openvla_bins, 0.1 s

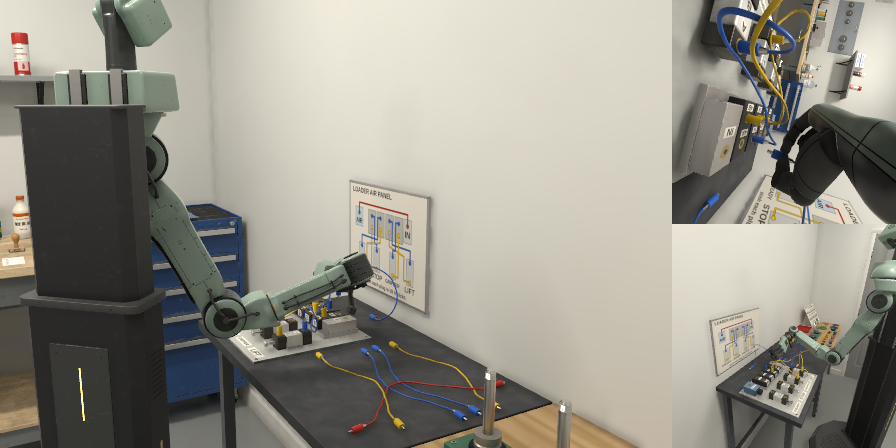R 10 183 1854, 33 29 90, -92 -12 38, 0, tips 24 42 129, 27 67 131, 8 54 76, -14 52 67. Base. Camera 651, 0 -98 -19

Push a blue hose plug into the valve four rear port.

127 137 130 128 128 128 0 128 128 128 128 128 128 128 128 128 128 128 128 128 128 128
